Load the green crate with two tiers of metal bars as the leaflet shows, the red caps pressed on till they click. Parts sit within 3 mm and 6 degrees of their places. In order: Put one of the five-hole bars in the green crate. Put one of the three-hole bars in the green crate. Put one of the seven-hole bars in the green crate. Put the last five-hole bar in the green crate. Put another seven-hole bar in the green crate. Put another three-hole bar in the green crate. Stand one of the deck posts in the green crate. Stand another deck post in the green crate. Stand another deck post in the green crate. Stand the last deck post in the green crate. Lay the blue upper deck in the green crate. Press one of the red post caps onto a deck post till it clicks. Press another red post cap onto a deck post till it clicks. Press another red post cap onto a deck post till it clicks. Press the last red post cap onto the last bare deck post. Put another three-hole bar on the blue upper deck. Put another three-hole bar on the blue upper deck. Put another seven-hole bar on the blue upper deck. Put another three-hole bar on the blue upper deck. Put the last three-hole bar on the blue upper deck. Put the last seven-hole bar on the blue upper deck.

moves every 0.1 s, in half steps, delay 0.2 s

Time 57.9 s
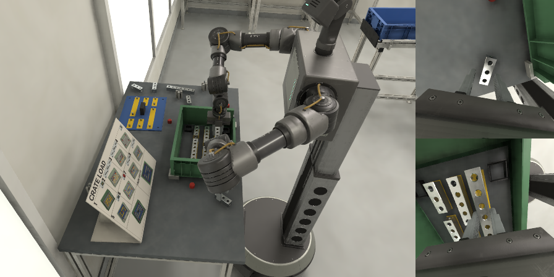C543 R529760532500600500600500495025e527661585 L532761442500600500562500578040e520662390

R501524498 L500502504502502501500
R500520500 L500502504502504501500
R500514500 L500502504
R500506500
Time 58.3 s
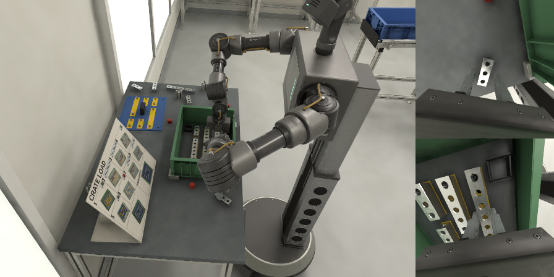C543 R529766532500600500600500495025e528666584 L532762443500600500564500577040e520662390

hold
hold
R502502501500500500515 L502506501
R502500501500500500513 L500516500
R502490501 L501528498
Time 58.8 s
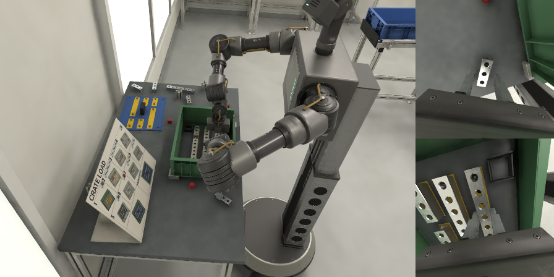C543 R529767532500600500600500495025e528667584 L532762443500600500564500577040e520663391

R501478503 L501534498
R499456508 L500530500
R497438518 L500520500500502500460
R495426535500496500500e499432540
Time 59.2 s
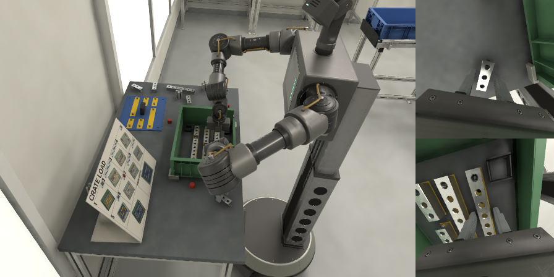C543 R529765532500600500600500495038e528665584 L533767443500600500564500577040e520666391

R493424555500494500500 L501502503
R489424573500492500500 L499500502
R489428586501492498500
R486438592501492498500
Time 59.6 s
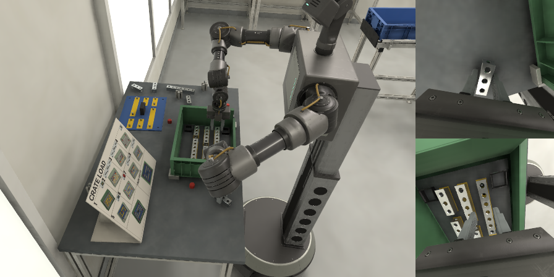C543 R528749541499600500600501498038e529649597 L533770443500600500565500576024e521668391

R486452592500490500500
R486474598500490500500
R485490606501490498500e551478586 L500498500
R483504612501488498500 L500492500
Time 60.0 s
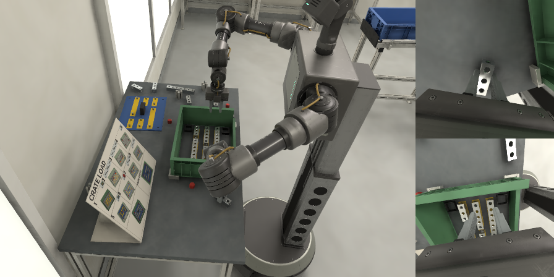C543 R525737560499600500600501505038e538640616 L533770443500600500565500576024e521668391

R482512614500488500508 L500482500
R484516614502490501500 L500466500
R484518612502488501500 L502454501
R484518612500488500500 L503460499
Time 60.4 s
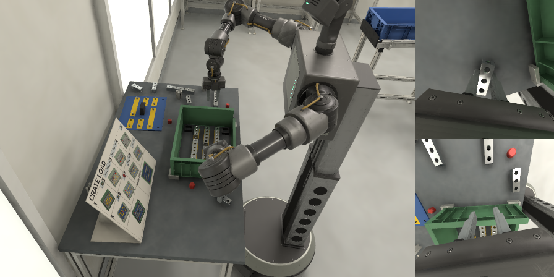C543 R522738584500600499599500513045e550640631 L532767443500600500565500576024e521666391

R483518612500488500500e548502546 L501472498
R483518612502488501500e540500534 Le493484508
R483518612502488501500e533502526 L500496500
R484518612499490502500
